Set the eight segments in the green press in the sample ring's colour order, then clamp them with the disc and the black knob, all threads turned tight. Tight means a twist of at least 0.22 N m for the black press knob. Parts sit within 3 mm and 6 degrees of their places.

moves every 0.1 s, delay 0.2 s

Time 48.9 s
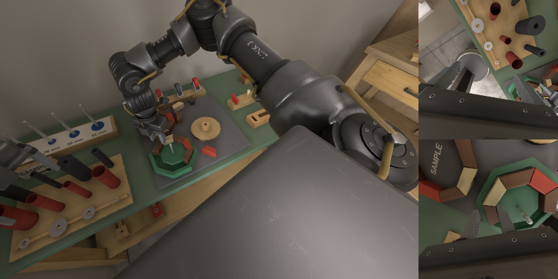C555 R450633346500600500595500468035e502537361 L404592279500600500522500598110e374502230

R510500558500513500500e515501507
R510500558500513500500
R510501559500513500500
R510504558500512500500
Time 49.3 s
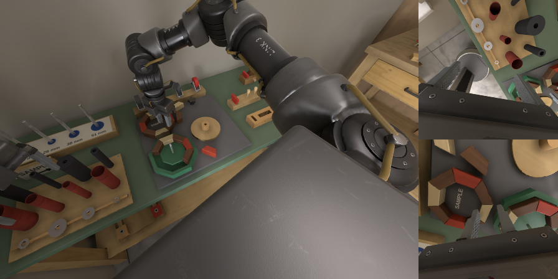C555 R454631368500600500588500452035e509536364 L404592279500600500522500598110e374502229

R510508558501512500500
R508512552501511500500
R507514545501510500500
R505511533501507500500
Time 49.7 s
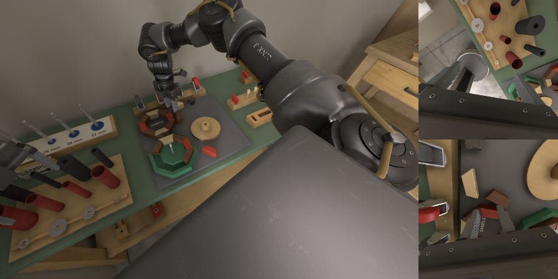C555 R458633391500600499578500438035e509540365 L404592279500600500522500598110e374502229

R503507520501504500500
R501503509
hold
hold
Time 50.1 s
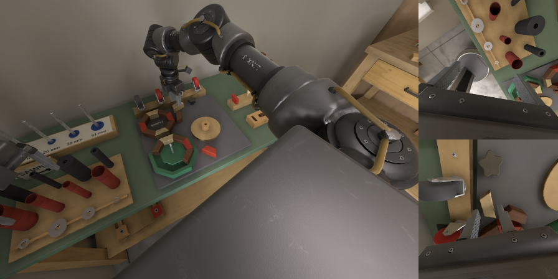C555 R460638403500600500573499431035e503547363 L404592279500600500522500598110e374502229

hold
R500506500
R500512500
R500517499
R500517500
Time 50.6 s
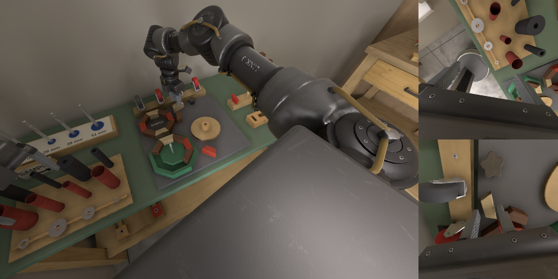C555 R459638404500600500573500431035e503548363 L404592279500600500522500598110e374502229

R500512500
hold
hold
R500499499500501500464
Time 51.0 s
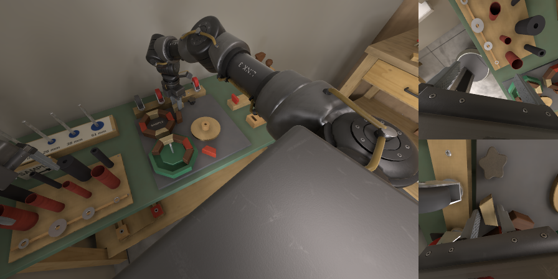C555 R459644403500600500573500431035e501553362 L404592279500600500522500598110e374502229

R500500500
hold
hold
hold
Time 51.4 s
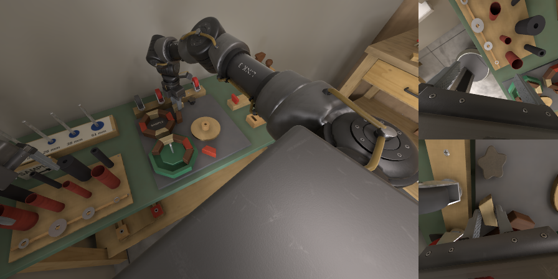C555 R459645403500600500572500431024e501553362 L404592279500600500522500598110e374502229

hold
R500495500
R500487500
R500474499
R502465496
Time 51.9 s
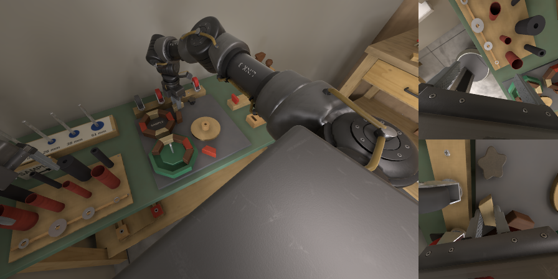C555 R459643403500600500572500431023e501552362 L404592279500600500522500598110e374502229

R507462489500501500500
R513468480500502500500
R519480468499504500500
R523490458499505500500
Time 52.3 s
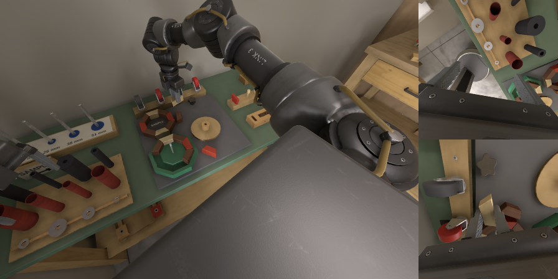C555 R461631401500600501572500430023e506543364 L404592279500600500522500598110e374502229

R524497450499505500500
R522499446500505500500e536492508
R519500444499506500500e524491504
R515500443499506500500e515494502
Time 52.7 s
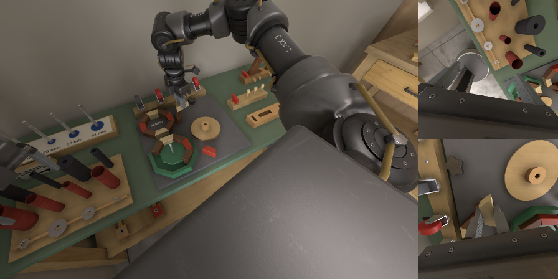C555 R470627384500600501567501426023e524537370 L404592279500600500522500598110e374502229

R511501442499507500500e507499501
R508501443499506499500e498501500
R504502442499506499500e486499497
R500503441499506499500e475491493
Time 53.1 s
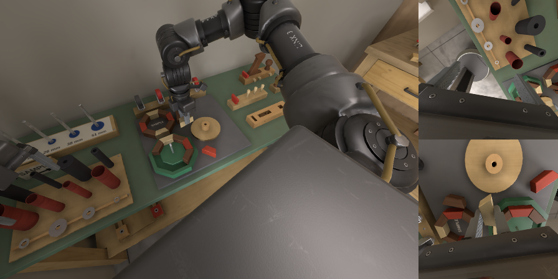C555 R475626362499600501560501420023e531534371 L404592279500600500522500598110e374502229

R496504440499506500500e467492490
R493505442499506500500e463497489
R491508447499506500500
R490508455499505500500
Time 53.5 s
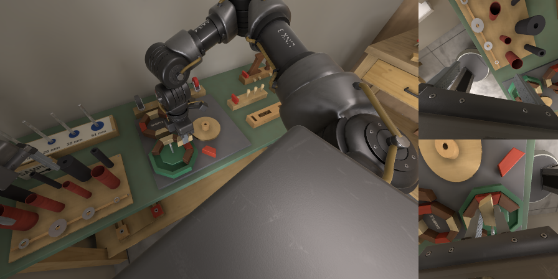C555 R475628339500600501554501416023e523532369 L404592279500600500522500598110e374502229

R492507467
R495504479500502500500
R498502490
hold
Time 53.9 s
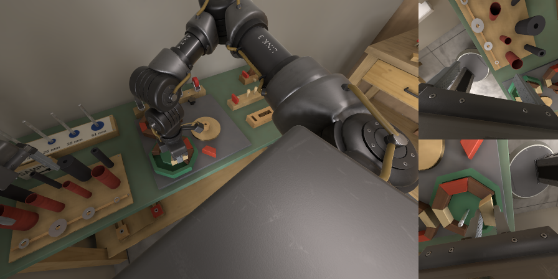C555 R472630322500600500549500413023e509534364 L404592279500600500522500598110e374502229

R500500500
hold
hold
R500503500
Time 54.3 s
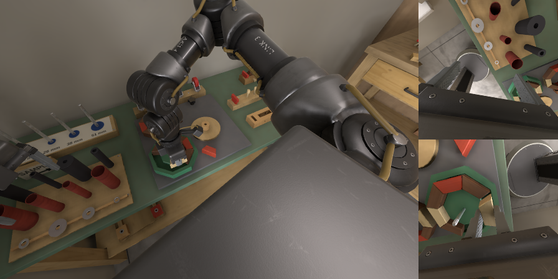C555 R472631321500600500548500412023e506535363 L404592279500600500522500598110e374502229

R500507501
R500512501
R499515501
R499515500
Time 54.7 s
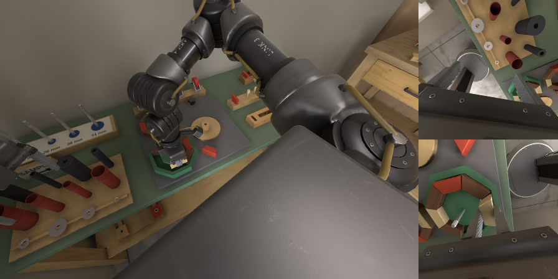C555 R472633321500600500548500412023e506536363 L404592279500600500522500598110e374502229

R500514500
R501511500
R501508500500500500512
R500505500
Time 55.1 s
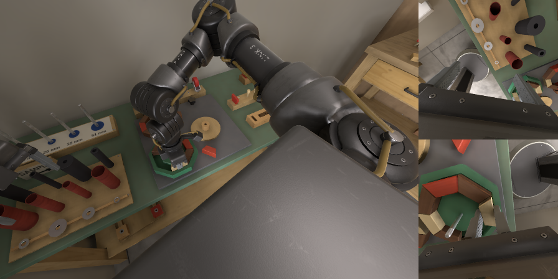C555 R472638321500600500548500412024e505541363 L404592279500600500522500598110e374502229

hold
hold
R500500500
hold
